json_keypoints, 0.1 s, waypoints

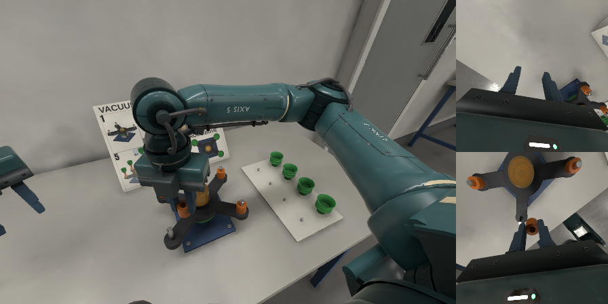R 347 -48 192, -1 -1 -100, -54 -84 1, 24. L 440 233 203, 0 0 -100, 50 -87 0, 44. Base. Camera 108 -36 493, 73 -33 -60, -42 -91 0
{"right": {"points": [348.3, -46.8, 312.0, 358.8, -29.4, 191.7, 335.0, -66.4, 192.3]}, "left": {"points": [439.9, 232.8, 323.0, 455.9, 205.1, 203.0, 423.9, 260.9, 203.1]}, "base": [0.0, 0.0, 0.000]}

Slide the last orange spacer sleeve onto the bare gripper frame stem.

{"right": {"points": [350.5, -14.7, 308.1, 358.4, -0.4, 188.0, 340.6, -29.6, 188.2]}, "left": {"points": [440.0, 232.0, 322.9, 455.9, 204.8, 202.7, 423.9, 260.7, 203.1]}}
